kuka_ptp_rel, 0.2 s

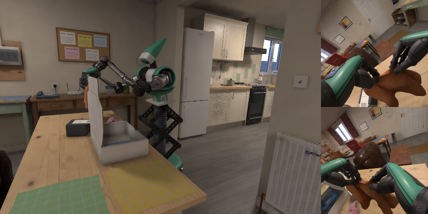R joints 67 20 -40 84 63 -52 62, 649 50 1069, -1 88 -47, 100 1 -1, 2, tips 15 36 126, 22 52 126, 5 54 127, -13 49 122, -27 49 110. L joints 81 26 -45 91 35 -90 40, 652 119 1083, 20 0 -98, -98 0 -20, 0, tips 15 -37 125, 22 -49 125, 8 -50 126, -12 -47 122, -27 -49 109. Torso joints 219. Base. Camera 778 1510 1205, -46 -86 -21, -88 46 3

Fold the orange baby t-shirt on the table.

R: PTP_REL {A1 0.80, A2 -1.02, A3 0.50, A4 -4.84, A5 2.45, A6 0.95, A7 -4.56}
R: GRIP(0.0)
L: PTP_REL {A1 0.73, A2 -2.43, A3 -0.97, A4 -4.73, A5 -1.16, A6 2.48, A7 -0.83}
